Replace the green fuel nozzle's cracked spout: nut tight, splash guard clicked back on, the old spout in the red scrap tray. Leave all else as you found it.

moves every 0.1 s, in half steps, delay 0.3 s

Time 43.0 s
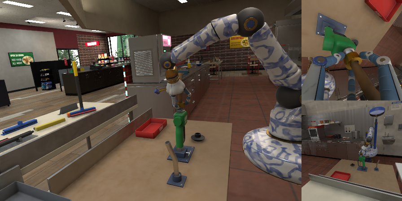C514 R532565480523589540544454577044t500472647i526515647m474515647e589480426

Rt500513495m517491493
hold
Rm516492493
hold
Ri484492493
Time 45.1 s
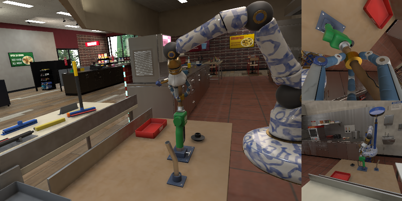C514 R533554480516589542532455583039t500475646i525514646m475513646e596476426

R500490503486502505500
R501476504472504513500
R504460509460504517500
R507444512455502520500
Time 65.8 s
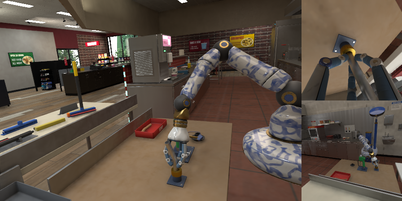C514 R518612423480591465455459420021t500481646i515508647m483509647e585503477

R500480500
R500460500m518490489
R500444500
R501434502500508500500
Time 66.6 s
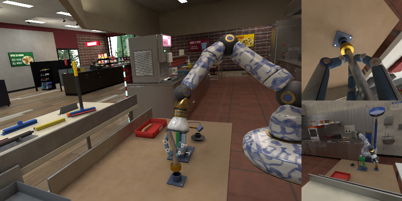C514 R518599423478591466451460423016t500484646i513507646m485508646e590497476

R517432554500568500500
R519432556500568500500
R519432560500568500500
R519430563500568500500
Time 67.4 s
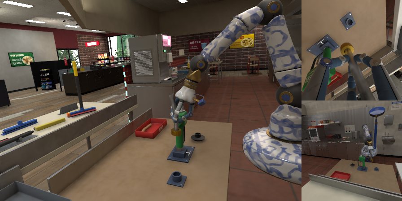C514 R525568448459591502409459506015t500485646i513507646m485508646e619468443

R518434569502568499500
R517438567502568499500
R516442565502568499500
R514446564502568499500
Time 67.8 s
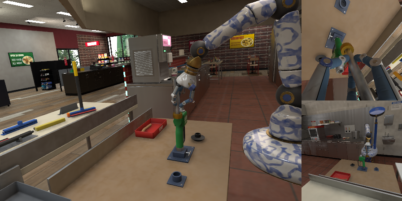C514 R528556460465591519420460545015t500485646i513507646m485508645e624467436

R514454559502568499500t500520489m525488485
R511466552502564499500
R506484535503554500500
R503500518502538499500
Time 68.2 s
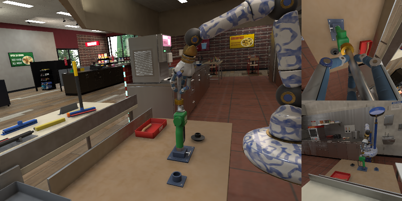C514 R532542476481592535457460581015t500485646i513507646m485508646e622467438

R500504507502520499500
hold
hold
hold
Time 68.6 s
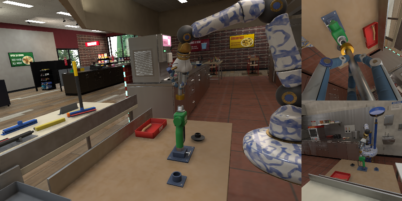C514 R533541481493592539482460590015t500485646i513507646m485509646e617469442

R499510498493498498500i473487482
R498520497485498496500e490506524
R496524498488498497500
R499522498492498499500
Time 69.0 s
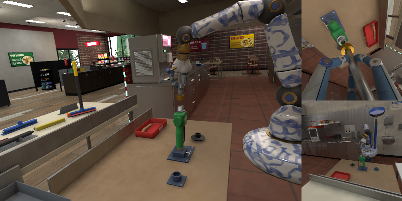C514 R533542481493592538482461590015t500485646i513507646m485509646e616469443

R500520497
R500518500
R500518500
R500518500m526489484
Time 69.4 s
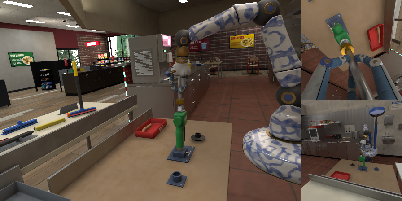C514 R533547480494595531480468593015t500486646i513508646m485509646e615470446

R500518500
R500516500
R500510500
hold
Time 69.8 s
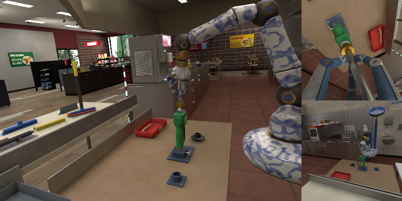C514 R533551480494595531480468593015t500486645i513508646m485510646e614471447

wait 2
R500502500t500510495i485493492m513493493
Rt500499500i499500500m501500500
R500504500500502500500i501500500m499500500
R500506500502506499500t500498500i501500500m499501500
R498508501504518499500t500498500i501501500m499501500
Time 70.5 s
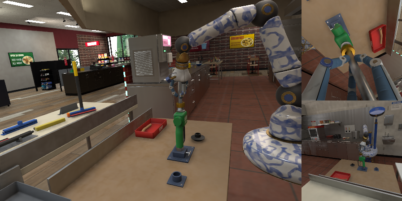C514 R533553480494595531480468593016t500486646i513508646m485510646e614471447

R495510504507528500500t500497500i502501500m498501500
R494512505510536500500t500490500i509505499m493504499
R495512504512542499500t500484501i513507500m488506500
R495512504512544499500t500482501i516509500m485508500
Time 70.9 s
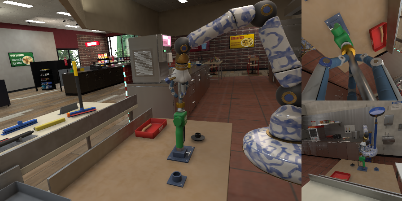C514 R533554481497594534489466593021t500483646i515509647m483511646e611472448

R494512505510544500500t500482500i516509500m483509500
R494514505510544500500t500483500i516509500m483509500
R494514505509546499500t500482500i516509500m483509500
R494512505506546498500t500484500i515509500m485508500e456530517
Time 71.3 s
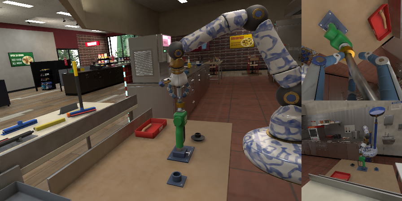C514 R532557482509591540517459590053t500465647i529517647m470518646e602476450

R494512505504544499500m491505500e460530519
R495514506503544500500
R495514506502544499500
R495514506502542499500i501500500
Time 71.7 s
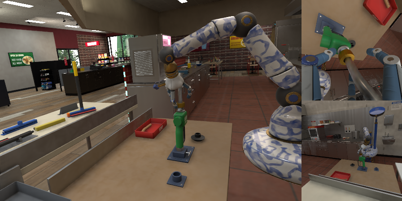C514 R531560483524589539546455576095t500444647i547528647m451528647e593482453

R496514505502536499500
R497516502500526500500
R498518504500518500500
R500520503
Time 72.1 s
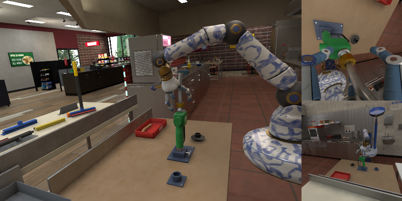C514 R530563484535588530567453557101t500442647i551530647m449529647e585488455

R500520500
R502512499
R500504500
hold
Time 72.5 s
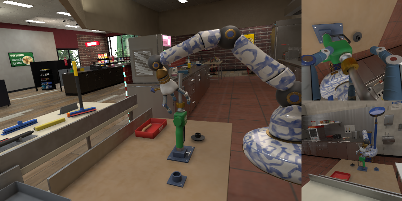C514 R530567484539588526573453550101t500442647i551529647m449529647e583490456

hold
hold
hold
hold
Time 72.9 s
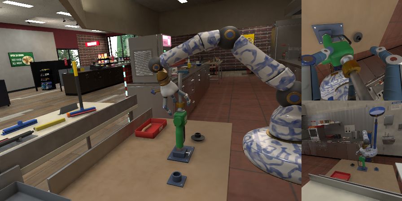C514 R530568484539588526573453550101t500442647i551529647m449529647e583490456

hold
hold
hold
hold
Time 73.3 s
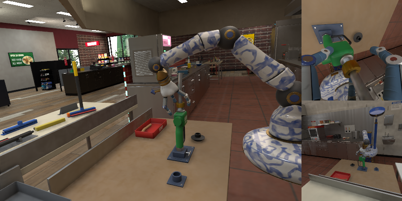C514 R530568484539588526573453550101t500442647i551529647m449529647e583490456

hold
hold
R497500502
R474502512
